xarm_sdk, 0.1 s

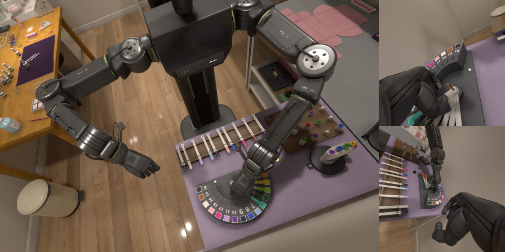R 425 -294 214, 0 0 -100, 67 74 0, 10, tips 15 23 91, 15 56 91, 5 37 62, -8 34 55, -18 32 50. L 548 -39 39, -7 -5 -100, -56 83 0, 6, tips 14 -26 91, 15 -53 92, 5 -36 62, -8 -34 55, -18 -33 49. Base. Camera 684 -107 809, -51 -2 -86, 30 93 -20
right.set_servo_cartesian([424.9, -293.6, 214.0, -179.9, 0.0, 137.7])
right.set_gripper_position(110)
right.move_thumb(14.5, 23.3, 90.7)
right.move_index(14.7, 55.8, 91.1)
right.move_middle(5.4, 36.7, 62.4)
right.move_ring(-8.3, 33.7, 55.4)
right.move_little(-17.8, 32.4, 50.1)
left.set_servo_cartesian([547.9, -38.9, 38.9, -180.0, -4.8, -145.9])
left.set_gripper_position(66)
left.move_thumb(14.2, -25.8, 90.5)
left.move_index(14.7, -52.9, 92.0)
left.move_middle(5.4, -36.3, 61.8)
left.move_ring(-8.1, -34.0, 55.5)
left.move_little(-18.4, -33.2, 48.9)
base.move(0.0, 0.0, 0.0)

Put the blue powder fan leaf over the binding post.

right.set_servo_cartesian([424.8, -293.5, 214.1, -179.8, 0.0, 137.7])
right.move_thumb(14.7, 23.3, 90.6)
right.move_index(14.6, 55.9, 91.2)
right.move_middle(4.7, 36.8, 62.2)
right.move_ring(-8.3, 33.7, 55.8)
right.move_little(-17.6, 32.5, 50.4)
left.set_servo_cartesian([530.9, -42.9, 73.1, -180.0, -5.6, -148.4])
left.set_gripper_position(62)
left.move_thumb(14.3, -25.8, 90.5)
left.move_index(14.5, -52.8, 91.8)
left.move_middle(5.4, -36.4, 62.0)
left.move_ring(-8.1, -34.0, 55.7)
left.move_little(-18.2, -33.2, 48.8)
